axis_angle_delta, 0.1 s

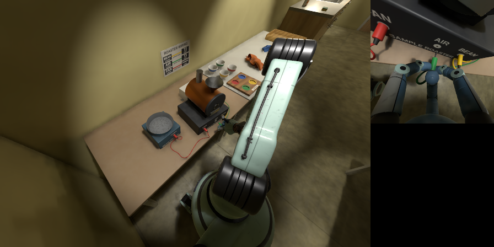R 217 -358 50, 66 -18 -73, -27 -96 -1, 12, tips 0 -10 141, -1 11 144, 18 -10 95. Base. Camera 25 160 772, 42 -40 -82, -68 -73 0

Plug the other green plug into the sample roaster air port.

position: 0.8 -0.1 -0.2; rotation: -0.13 -0.76 0.64 1.2; gripper: 0.0; thumb: 0.0 1.1 -0.7; index: -0.3 -1.6 -0.5; middle: 0.0 0.0 0.0
base: 0.0 0.0 0.0
